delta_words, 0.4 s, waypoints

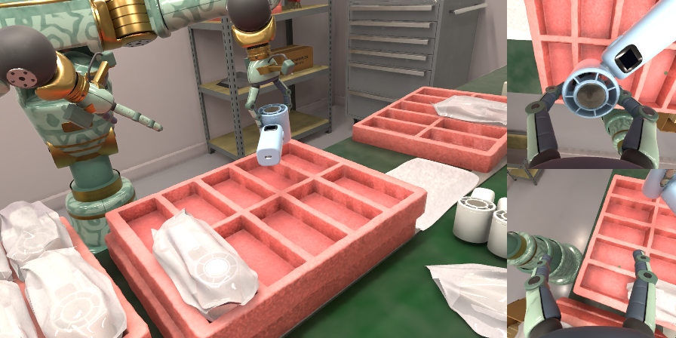R -198 177 529, 38 71 60, 85 0 -53, 83, tips 0 -49 96, 0 49 97. L 13 209 593, 13 99 -6, -80 7 -60, 44, tips 0 27 96, 0 -28 96. Camera 401, -4 45 89, 100 9 0

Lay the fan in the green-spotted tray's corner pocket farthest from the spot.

R left 2 tipaway 0t500500500i500500500 L right 79 down 16 near 14 tipnear 3 ccw 25 tipright 1 close 15t500461479i500550458
